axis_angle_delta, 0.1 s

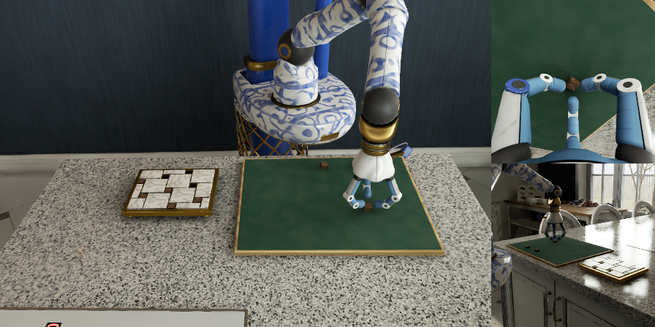R 571 -50 30, 0 1 -100, 91 -41 0, 26, tips 0 -21 132, 19 10 133, -18 10 133. Base. Camera 1227 -547 694, -79 25 -56, 33 94 -5

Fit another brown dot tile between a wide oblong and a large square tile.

position: 0.0 -0.1 -0.7; rotation: 0.02 -0.02 1.00 0.8; gripper: 2.6; index: 0.0 0.0 0.0; middle: 0.0 0.0 0.0
base: 0.0 0.0 0.0
